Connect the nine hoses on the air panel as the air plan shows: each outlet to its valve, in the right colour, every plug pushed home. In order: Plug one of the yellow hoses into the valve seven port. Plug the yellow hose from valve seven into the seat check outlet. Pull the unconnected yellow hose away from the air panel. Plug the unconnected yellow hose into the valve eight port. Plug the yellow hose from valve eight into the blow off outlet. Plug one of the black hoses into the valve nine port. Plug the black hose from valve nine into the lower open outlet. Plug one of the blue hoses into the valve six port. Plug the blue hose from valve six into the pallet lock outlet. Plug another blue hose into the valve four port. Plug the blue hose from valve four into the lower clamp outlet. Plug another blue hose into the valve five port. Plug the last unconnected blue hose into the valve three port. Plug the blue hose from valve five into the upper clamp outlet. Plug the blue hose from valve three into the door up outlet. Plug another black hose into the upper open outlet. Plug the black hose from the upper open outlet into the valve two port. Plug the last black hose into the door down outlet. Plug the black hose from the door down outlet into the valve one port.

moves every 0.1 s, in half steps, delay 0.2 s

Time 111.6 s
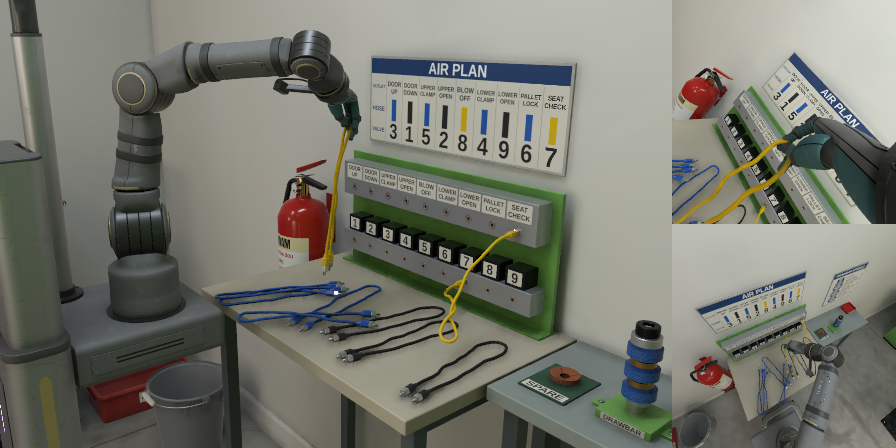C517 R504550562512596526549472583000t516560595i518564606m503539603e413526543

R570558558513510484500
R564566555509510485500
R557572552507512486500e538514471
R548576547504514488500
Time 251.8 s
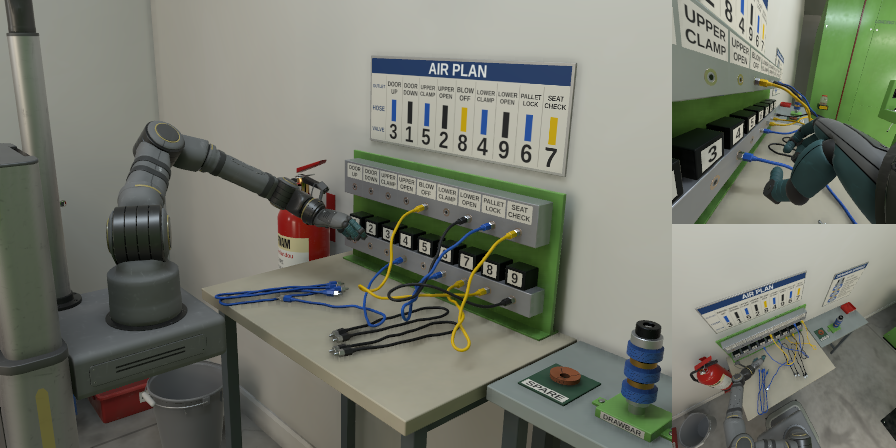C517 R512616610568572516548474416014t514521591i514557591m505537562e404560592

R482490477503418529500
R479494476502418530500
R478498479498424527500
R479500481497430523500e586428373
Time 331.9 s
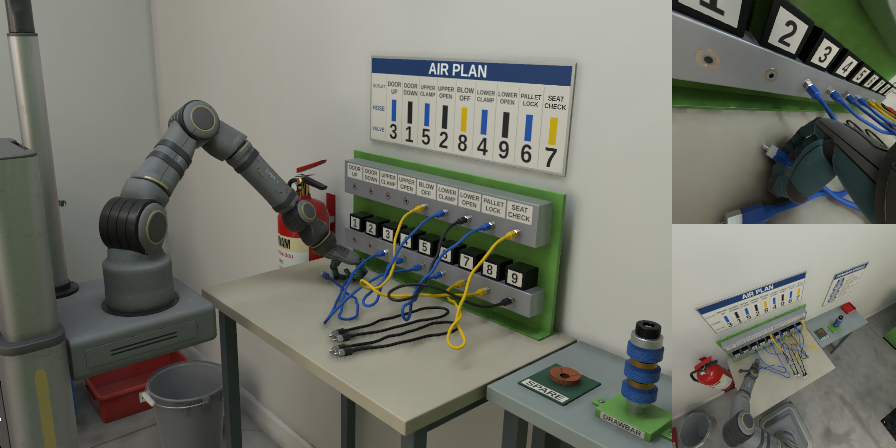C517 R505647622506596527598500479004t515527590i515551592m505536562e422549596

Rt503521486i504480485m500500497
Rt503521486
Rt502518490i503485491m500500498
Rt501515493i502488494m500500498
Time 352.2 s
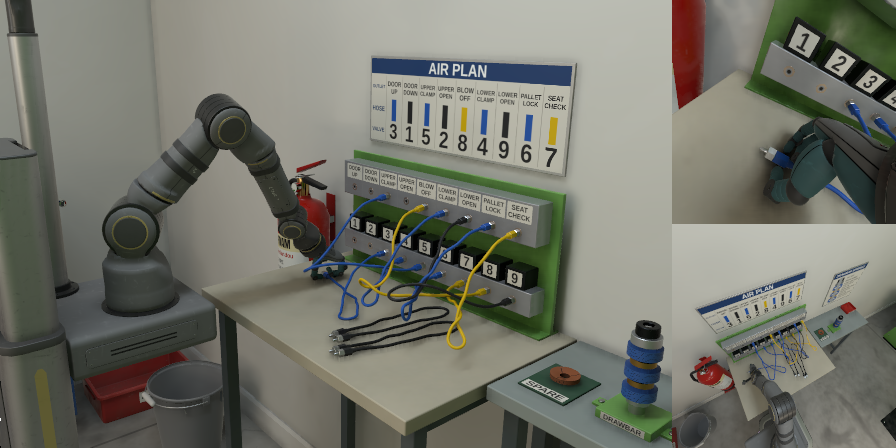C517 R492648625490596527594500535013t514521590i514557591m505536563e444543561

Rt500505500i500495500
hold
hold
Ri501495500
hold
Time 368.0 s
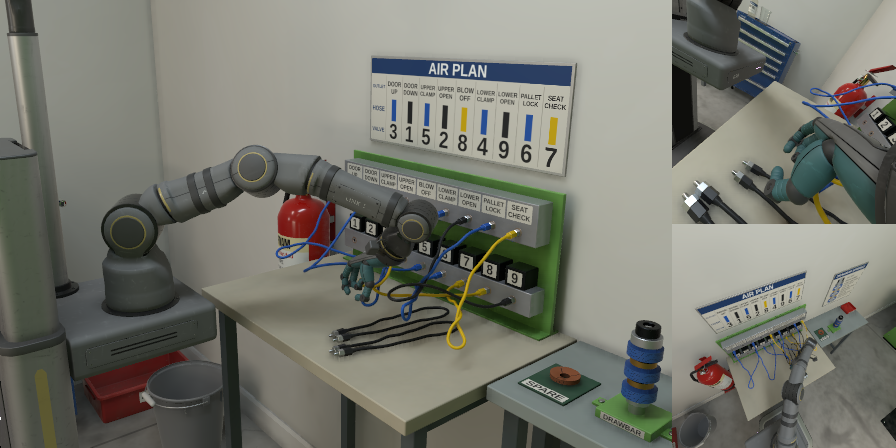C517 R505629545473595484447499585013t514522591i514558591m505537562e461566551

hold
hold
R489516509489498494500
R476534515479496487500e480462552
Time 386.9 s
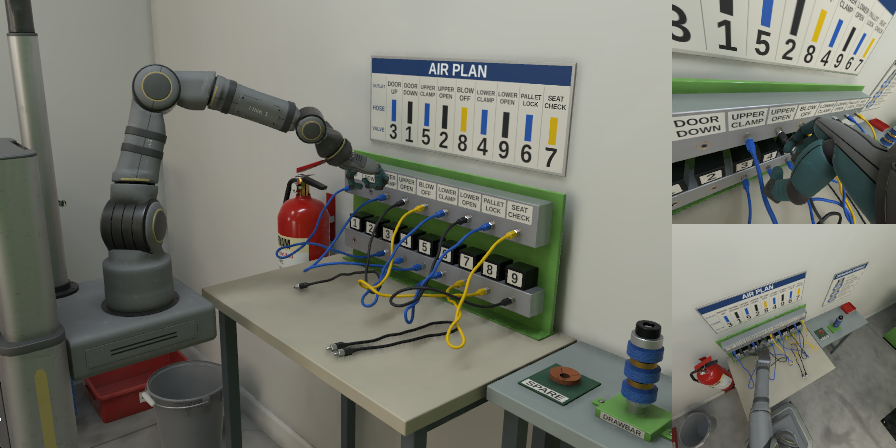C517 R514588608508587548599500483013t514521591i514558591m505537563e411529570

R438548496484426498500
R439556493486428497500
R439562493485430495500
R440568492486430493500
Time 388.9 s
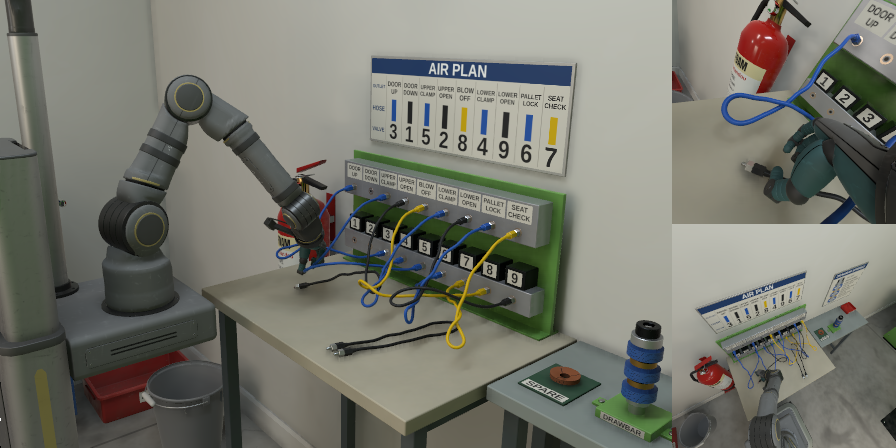C517 R481635604480597513553500585013t514521591i514558591m505537563e425534572

hold
R493522503494492492500
R485542506489486483500
R483550507489488485500
R490542502
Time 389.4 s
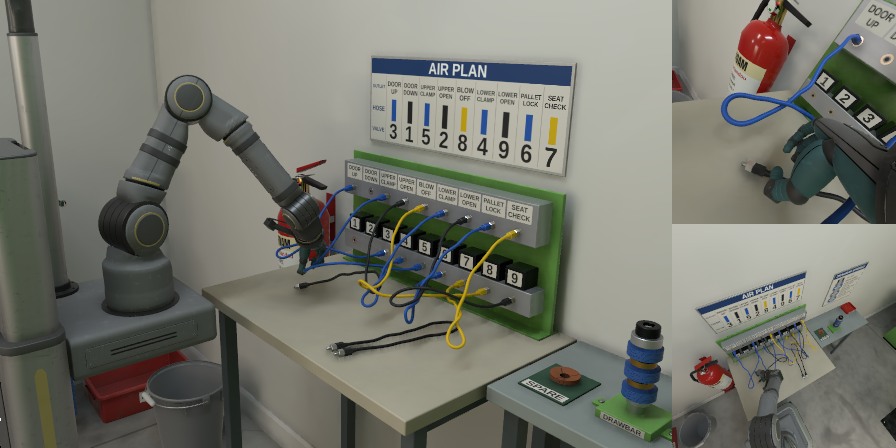C517 R481636604481597512552500585013t514521591i514558591m505537563e425534572

R496530500498498496500
R499522498
R500512500
hold
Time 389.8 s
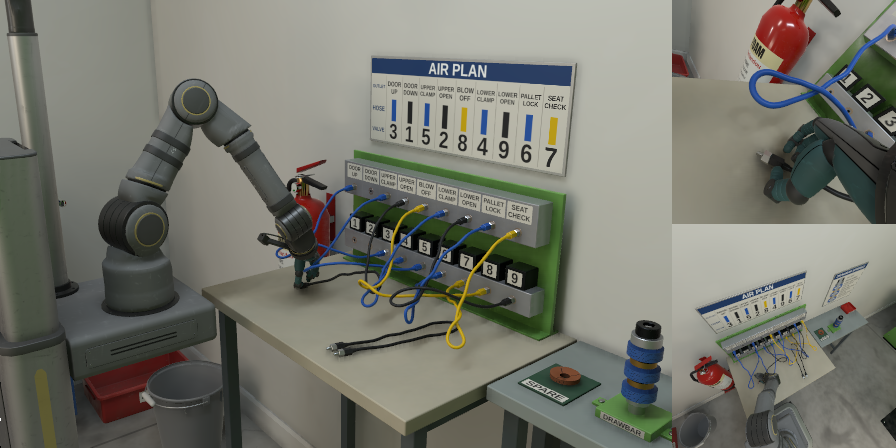C517 R479644605487599506547500588013t514521591i514558591m505537563e427536575

hold
hold
hold
hold
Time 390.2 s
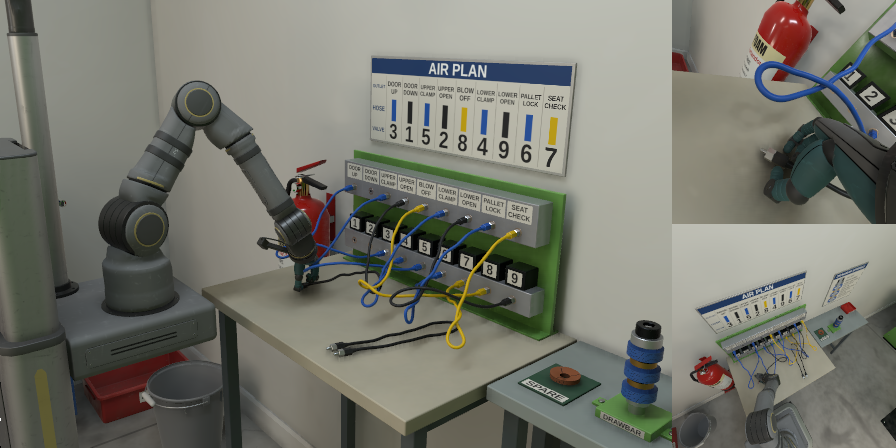C517 R479645605488599506547500588013t514521591i514558591m505537563e428537576

Rt500505500i500495500
hold
Ri500495500
Ri500495500
Ri500495500
Rt500501500i500495500
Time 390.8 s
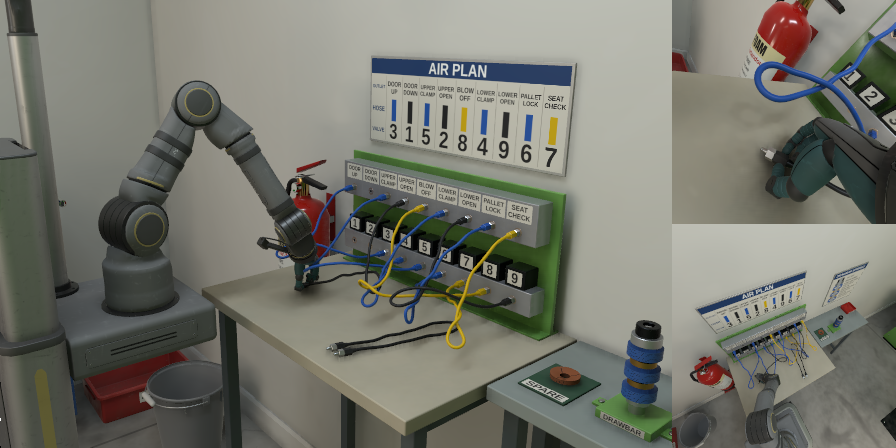C517 R479645605488599506547500588007t514526591i515553592m505537563e428537576

Rt501502498i501496498
Rt502513492i503488491m500500497
Rt503521486i505481484
Rt503522486i505480484m500500497
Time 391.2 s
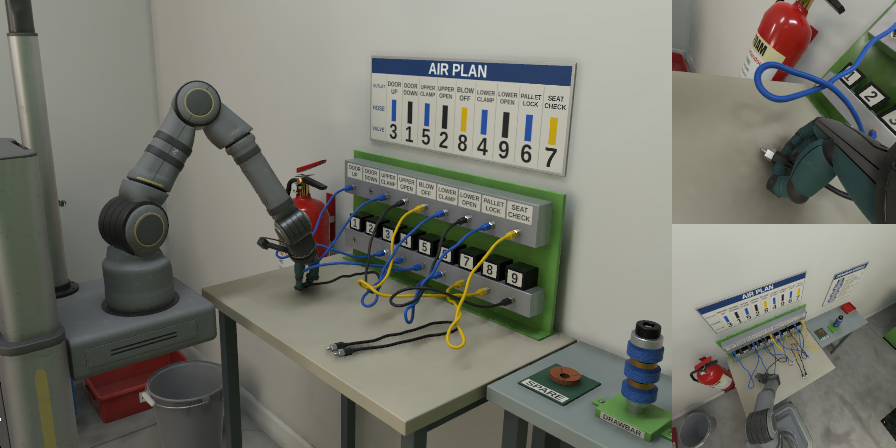C517 R479645605488599506547500588004t514526591i515549592m505537563e428537576

Rt503523486i505479484m500500497
hold
Rm500500497
Ri505478484
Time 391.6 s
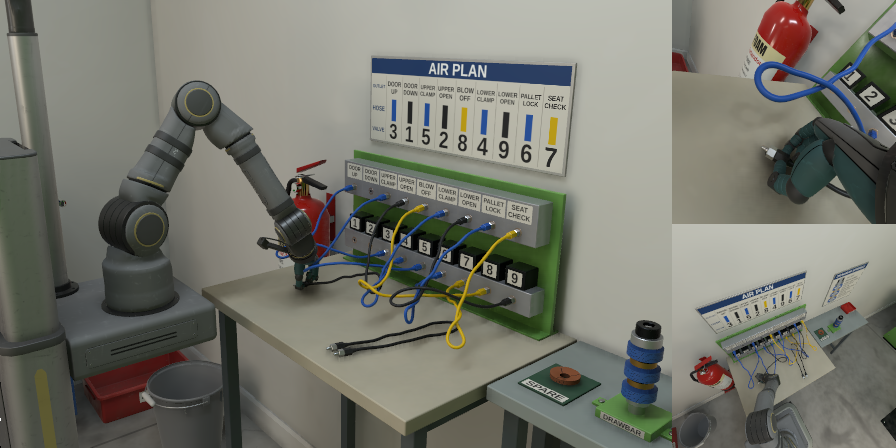C517 R479645605488599506547500588001t515529589i516548590m505537559e428537576

hold
Rm500500498
hold
R502498499
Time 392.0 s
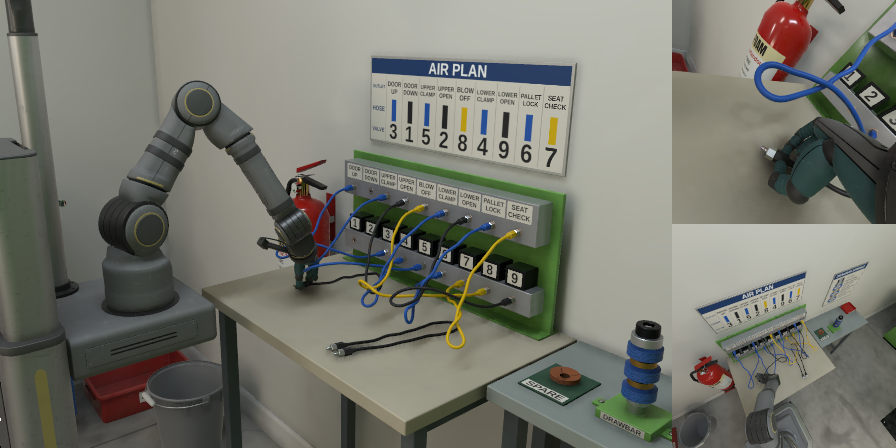C517 R479645605488599506547500588001t515529590i516548591m505537556e428537576

R502492499i505479482m500501498
R502486499
R500480500
R500472500501504502500
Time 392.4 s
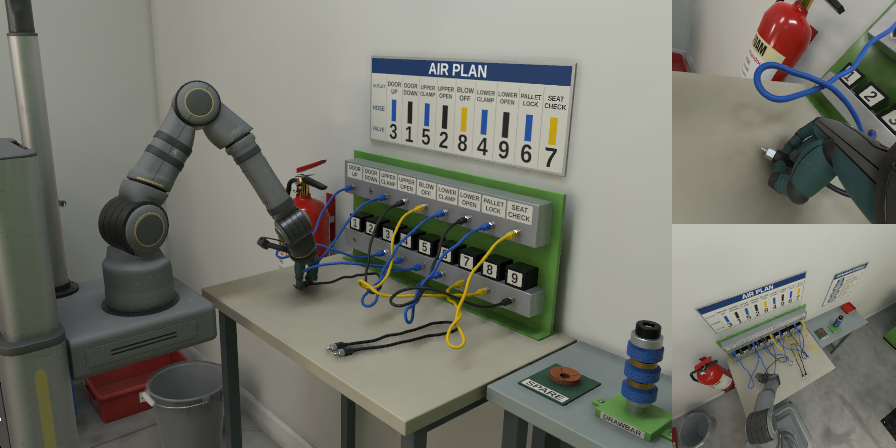C517 R479645605488599506547500588001t515529590i516548591m505537554e428537575

R500460496501510502500
R501444491502520506500
R502428488501532508500
R502422490501544513500
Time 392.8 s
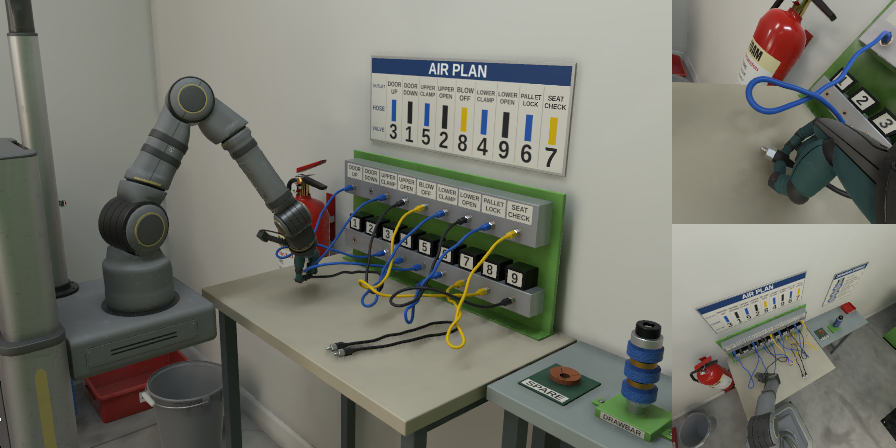C517 R479640605488599507549500587001t515529590i516548591m505538553e425534573

R505422491498552516500
R507428495500558520500
R511434500500564522500
R512440504503568523500
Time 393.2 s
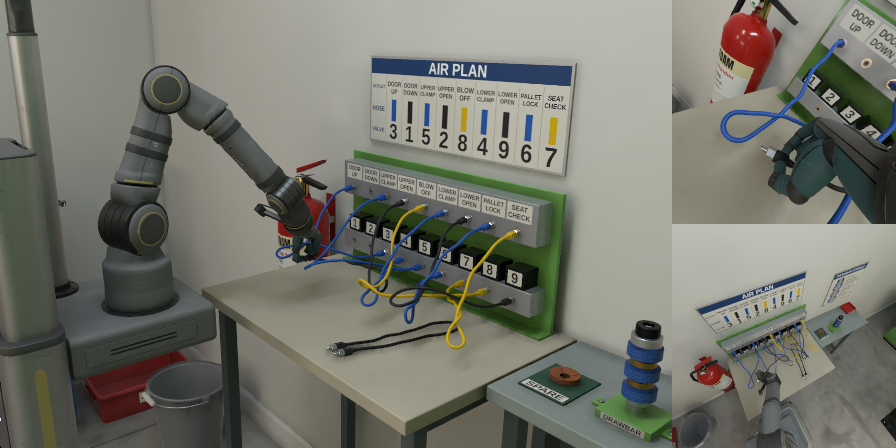C517 R479627603483598511569504573001t515529590i516548591m505538553e415528563

R513446505504570524500
R515452509506570526500
R519462514508572525500
R523472519510574524500
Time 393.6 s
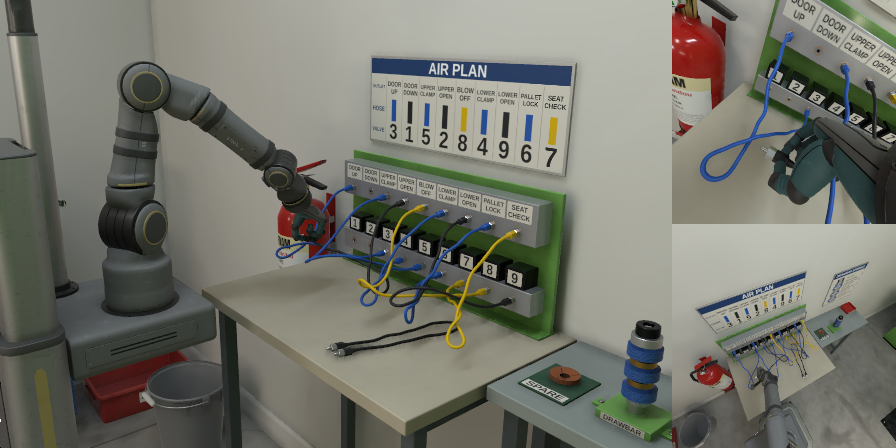C517 R480615604476595521591514540001t514529590i516548591m505538553e409526554

R524478520512578523500
R525482522516578522500
R525484524517578521500
R531488528519576518500
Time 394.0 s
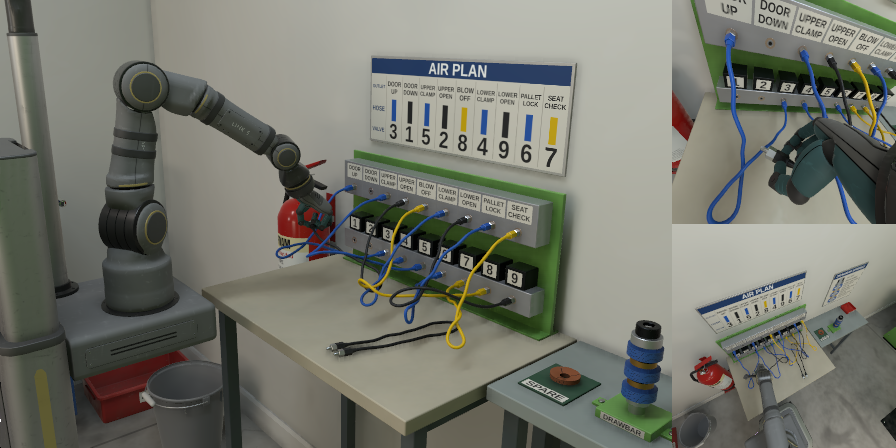C517 R484609607475589538596528498001t514529590i516548591m505538553e408526555

R535494533520574516500
R540504539520568511500e510514561
R546514543518564507500
R549528549515556505500
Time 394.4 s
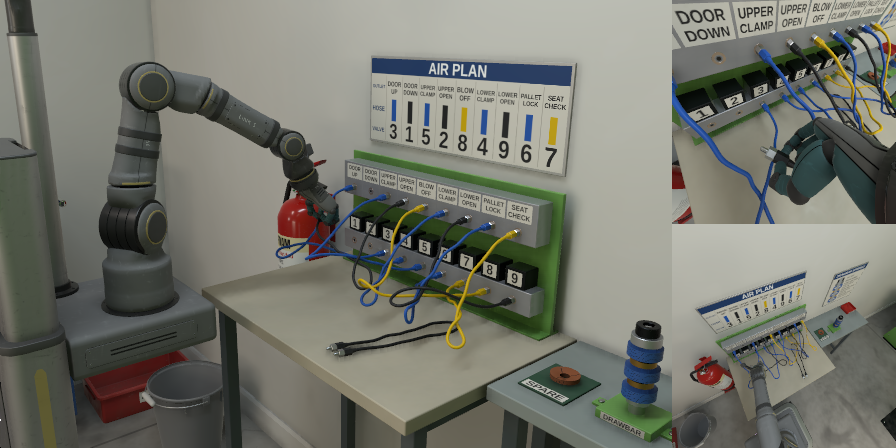C517 R489607613488581557581541459001t514529590i516548591m505538553e410526560

R550544553512548504500
R546554548511538500500
R537556541508528499500
R530562531506518498500
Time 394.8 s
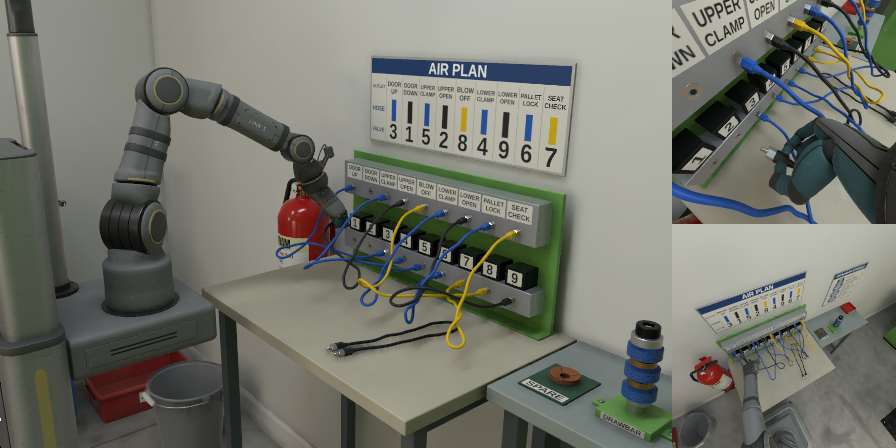C517 R499611622507575566560550437001t514529590i516548591m505538553e413531575

R527580523
R526586520
R524574516
R521550513
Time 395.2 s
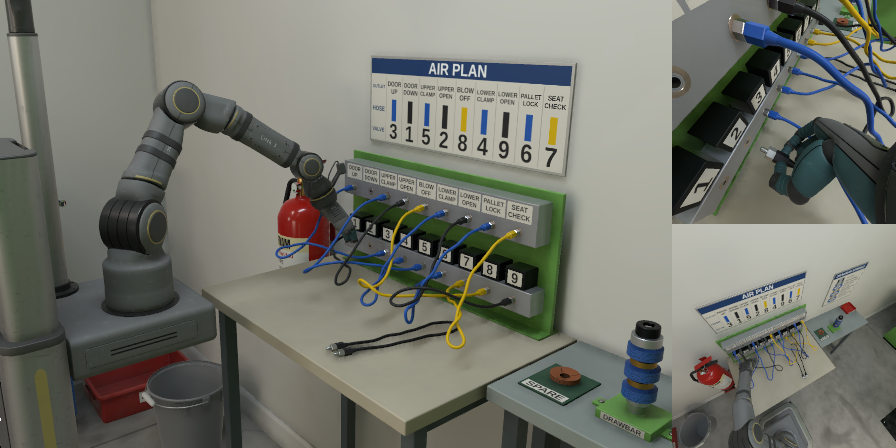C517 R505623628517572567551552431001t514529590i516548591m505538553e419539586

R515528509
R509514507t505523484
hold
hold
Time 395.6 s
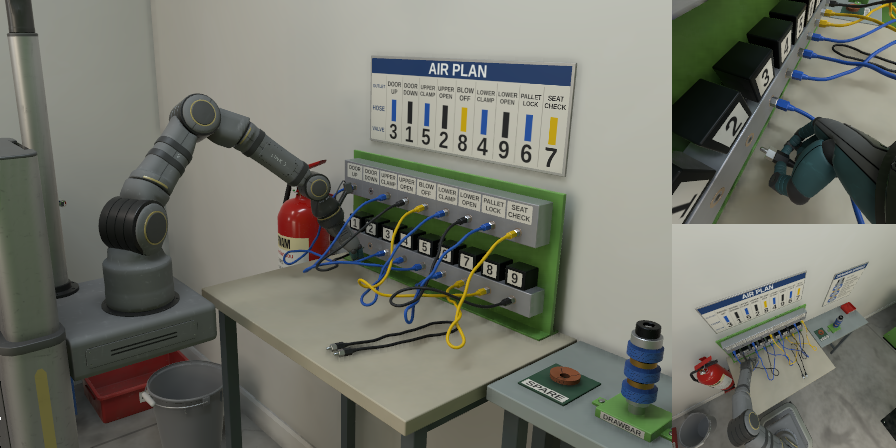C517 R509634631517572567551552431001t514529590i516548591m505538553e424545591

hold
hold
hold
hold
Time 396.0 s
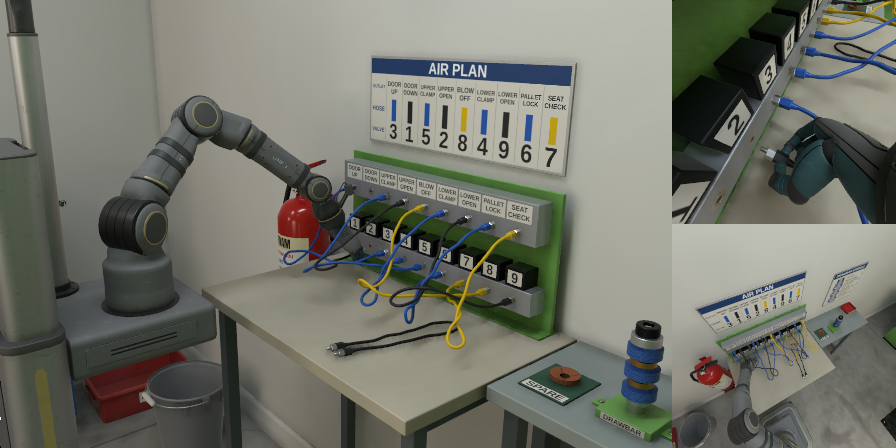C517 R509634632517572567551552431001t514529590i516548591m505538553e425546592

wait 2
R506496500
R511492500
R513490499
R511490500
R512492502
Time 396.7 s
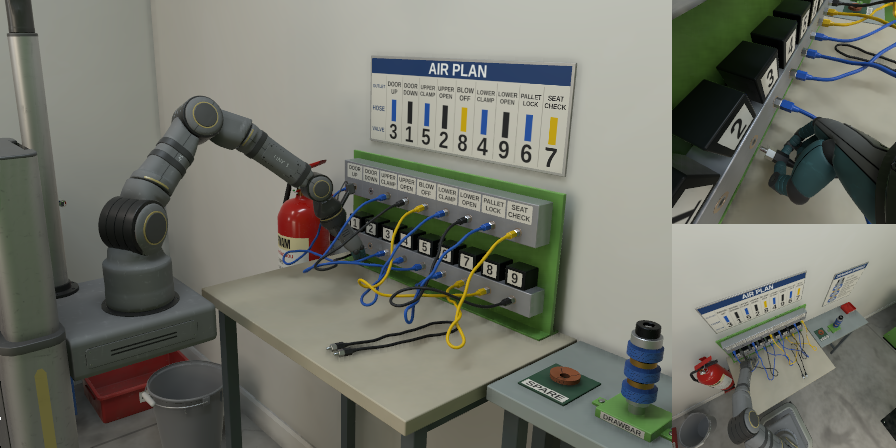C517 R510633632517572567551552431001t514529590i516548591m505538553e425546591

R510496504
R509500505
R507500506
hold
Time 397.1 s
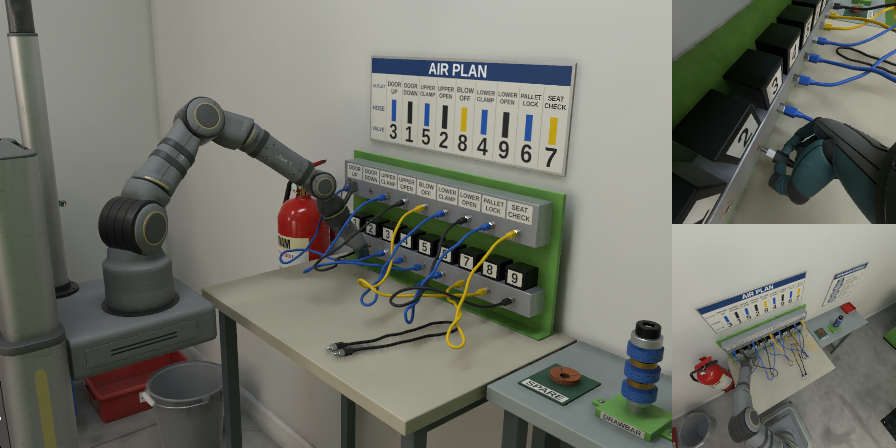C517 R512632632517572567551552431001t514529590i516548591m505538553e426547591

R505498502
R505496502
R505494502
R507492501
R507492501
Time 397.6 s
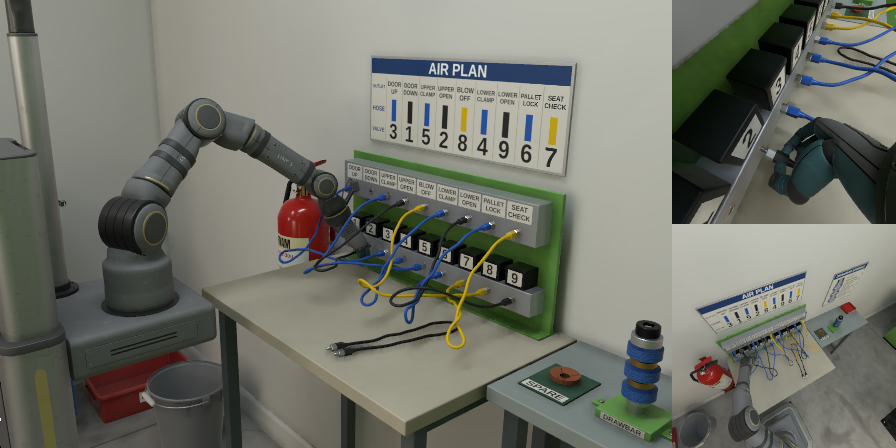C517 R513632633517572567551552431001t514529590i516548591m505538553e426548592

hold
hold
hold
hold
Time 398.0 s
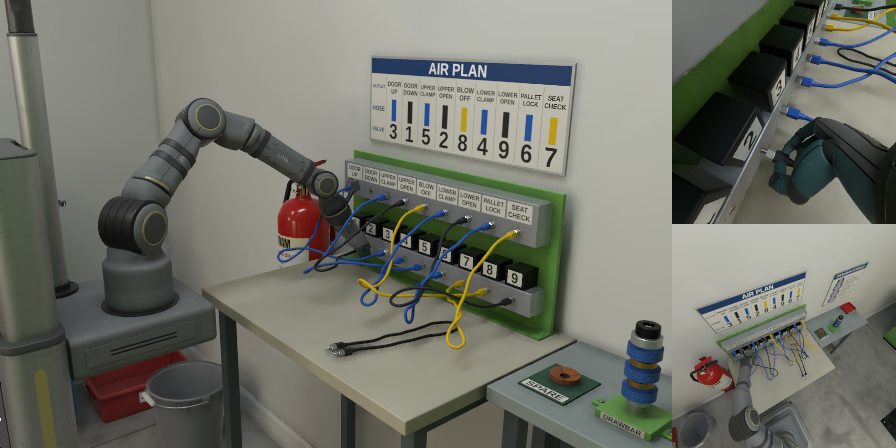C517 R513632633516573567551552431001t514529590i515548591m505538553e427548592

hold
R506492504502508495500
R507490506504516494500
R510490509503520492500
R513490510504520494500
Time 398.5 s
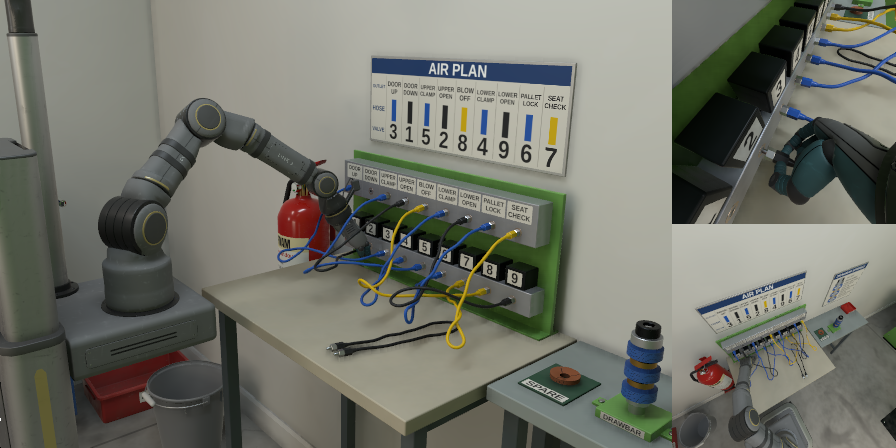C517 R513632633518572567551552431001t514529590i515548591m505538553e426548592

hold
Rt507522485i506478482
Rt506524483i506476481
hold
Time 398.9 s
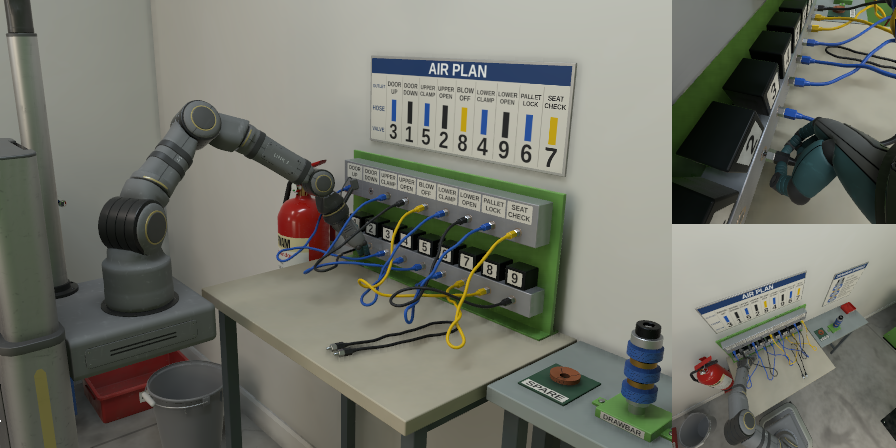C517 R514631633527571565544551426001t513529590i515549592m505538553e423549595

R509494507501500497500
Ri506475480
hold
hold
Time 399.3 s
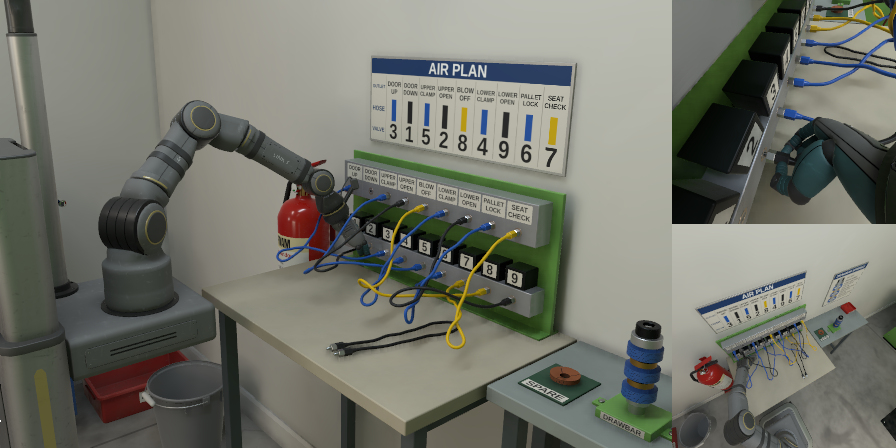C517 R514631633528571565544551426001t512530590i515549592m505538553e423549596

R510496509502504499500
R511496511500506500500
R514496512500508500500
R516496513498506501500
R514496512500504500500
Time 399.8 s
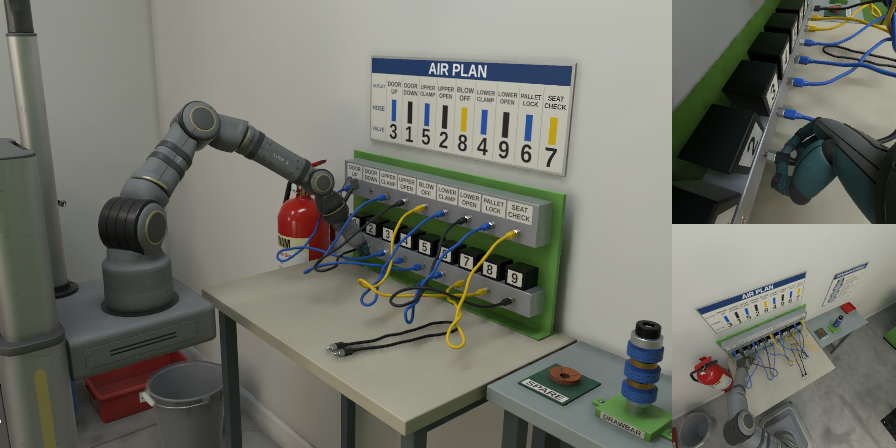C517 R514631634529571564542551425001t512530590i515549592m505538553e423550596

hold
hold
R507496506
hold
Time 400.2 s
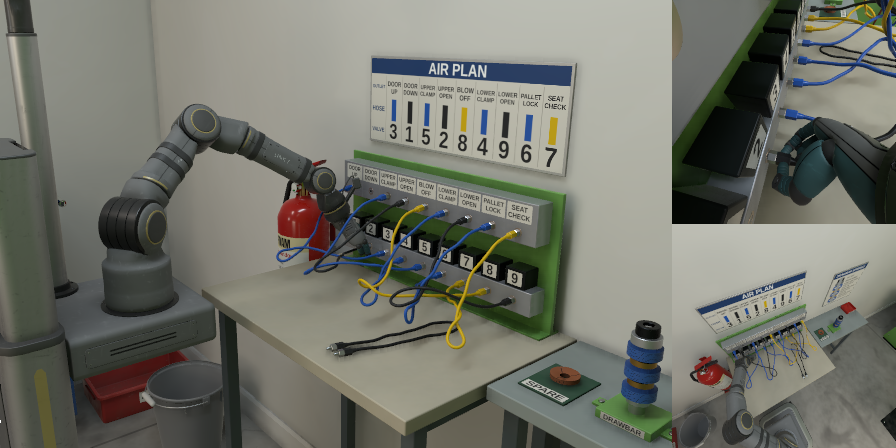C517 R515631634530572563539551423001t511530589i515549592m505538553e423552598

hold
R509498505499502498500
R509498507
R510498509500504500500
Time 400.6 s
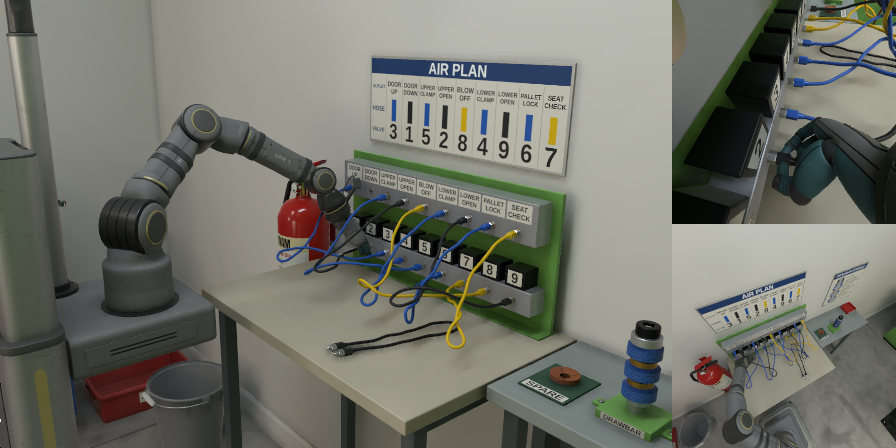C517 R515631635530572563539551423001t511530589i515549592m505538553e423552598

R513498510
hold
hold
hold
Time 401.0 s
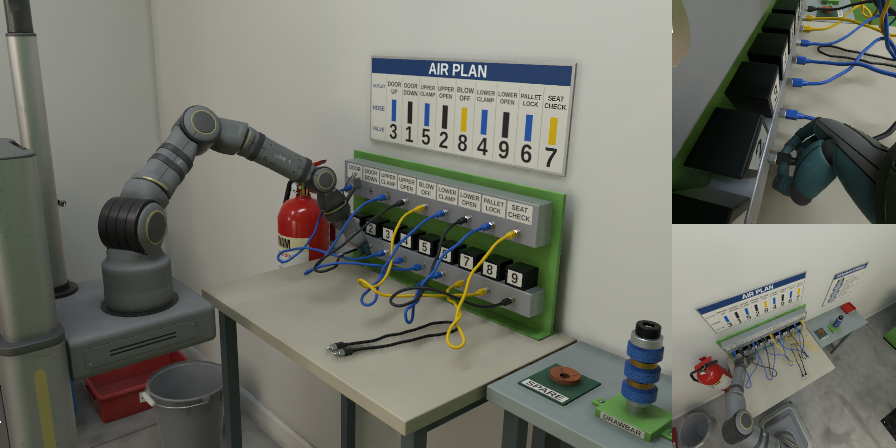C517 R515631635531572562537551422001t510530589i515549592m505538553e423553598

R506498504t504513493i503485491
R500500500500500500500t501500500i500499500
R499500498t500499500i500501500
Rt500498500
Rt500498500i500501500
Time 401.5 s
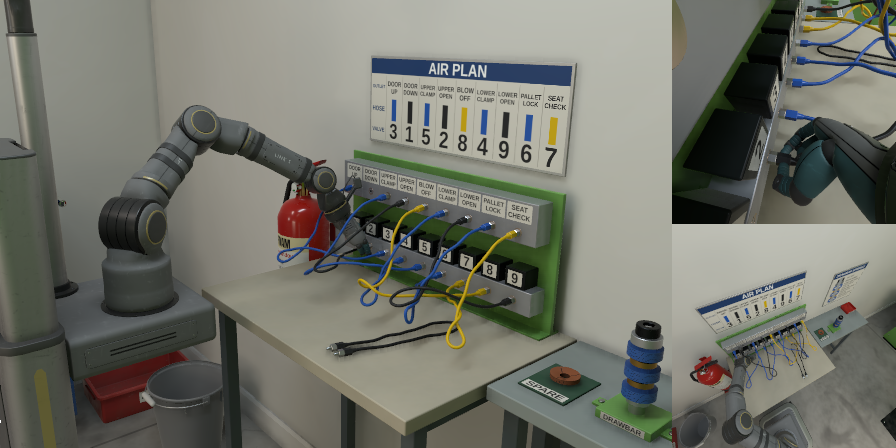C517 R515631634532572562537551422001t510530589i515549593m505538553e423552598

R500500500t500498500i499502500
R494496496t501492501i499508499m500499504
R486490488t503494501i499509499m500498506
R476472480i499505499m500499507
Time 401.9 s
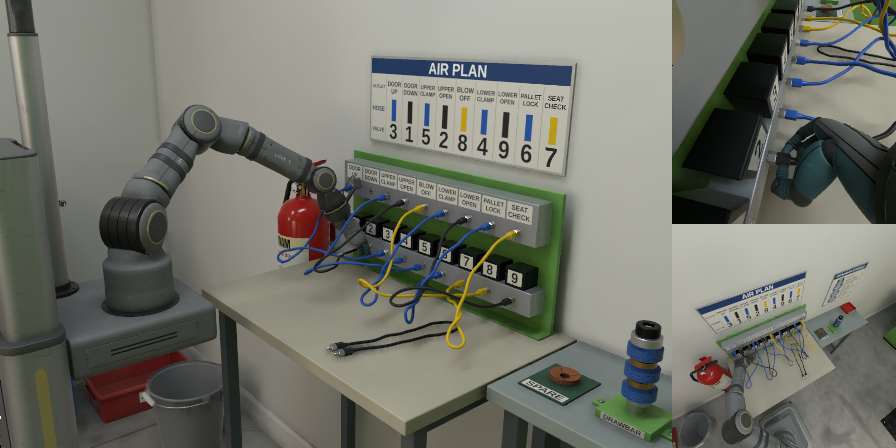C517 R515631634531572562537551422006t510526589i515552593m505538553e423552598

R469452474t503499500i500500499m500500506
R467422473t502500500i500498500
R469396472
R469376474
